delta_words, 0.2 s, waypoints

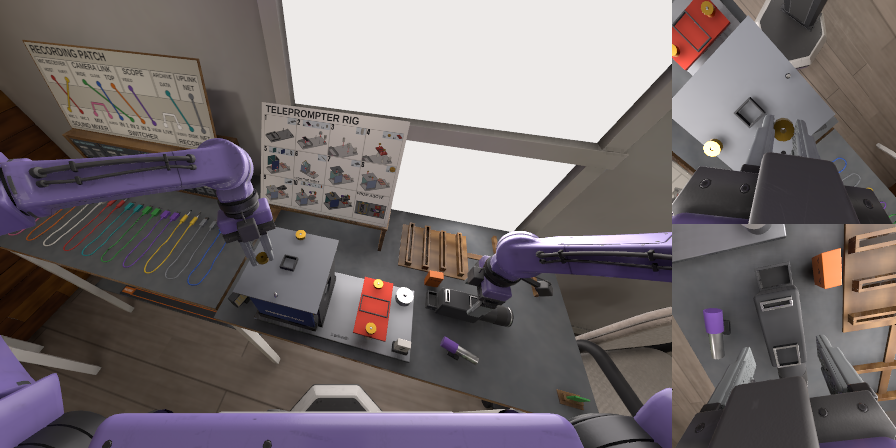R 356 616 250, -1 100 -1, 25 1 97, 76. L -162 460 278, 11 96 -24, -93 1 -37, 25. Base. Head 0 52. Camera 1530, 0 78 62, 100 0 0

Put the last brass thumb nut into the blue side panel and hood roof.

R right 0 tipaway 0 L right 24 down 8 near 58 cw 9 close 10 B500500500
